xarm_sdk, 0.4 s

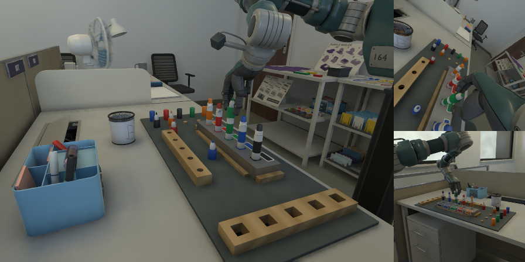R 501 -132 134, 2 0 -100, -17 -99 0, 33, tips 15 23 125, 24 70 125, 6 71 125, -10 40 66, -21 39 59. Base. Camera 840 393 304, -38 -85 -36, -92 40 3
arm.set_servo_cartesian([501.1, -132.4, 133.8, 179.9, -1.0, -9.6])
arm.set_gripper_position(291)
arm.move_thumb(15.1, 22.7, 124.6)
arm.move_index(23.7, 70.5, 125.2)
arm.move_middle(6.5, 70.6, 124.9)
arm.move_ring(-9.8, 39.9, 65.9)
arm.move_little(-21.2, 38.7, 59.4)
base.move(0.0, 0.0, 0.0)

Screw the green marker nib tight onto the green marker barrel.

arm.set_servo_cartesian([500.9, -134.3, 134.3, 179.1, -0.6, 43.1])
arm.set_gripper_position(292)
arm.move_thumb(15.3, 22.7, 124.6)
arm.move_index(23.7, 70.4, 125.3)
arm.move_middle(6.5, 70.4, 124.9)
arm.move_ring(-9.9, 40.0, 65.3)
arm.move_little(-21.0, 39.1, 59.3)
base.move(-0.1, -0.1, 0.0)
